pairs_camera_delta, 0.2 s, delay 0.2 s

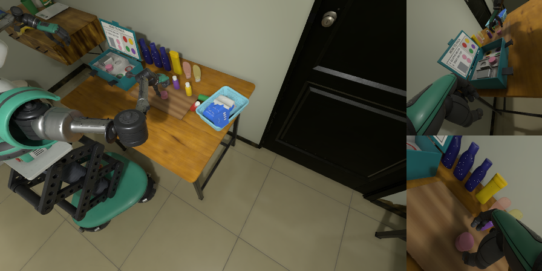R -231 -255 1049, 7 50 86, 29 -84 46, 55, tips 15 12 124, 24 82 125, 6 82 125, -10 40 66, -22 39 59. L -842 -554 1136, 24 49 84, -97 15 19, 22, tips 15 -29 125, 21 -65 125, 4 -65 126, -13 -66 122, -28 -68 109. Base. Camera 1528, -7 -51 -86

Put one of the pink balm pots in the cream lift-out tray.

R: position x=+1 y=+15 z=+24 rotation rx=-0.5 ry=+0.1 rz=+0.0 grip=+1 thumb thumb_x=+0 thumb_y=+0 thumb_z=+0 index index_x=+0 index_y=+0 index_z=+0 middle middle_x=+0 middle_y=+0 middle_z=+0 ring ring_x=+0 ring_y=+0 ring_z=+0 little little_x=+0 little_y=+0 little_z=+0 | L: position x=+0 y=+0 z=+0 grip=+1 thumb thumb_x=+0 thumb_y=+0 thumb_z=+0 index index_x=+0 index_y=+0 index_z=+0 middle middle_x=+0 middle_y=+0 middle_z=+0 ring ring_x=+0 ring_y=+0 ring_z=+0 little little_x=+0 little_y=+0 little_z=+0 | base forward=+0 left=+0 turn_left=+0.0
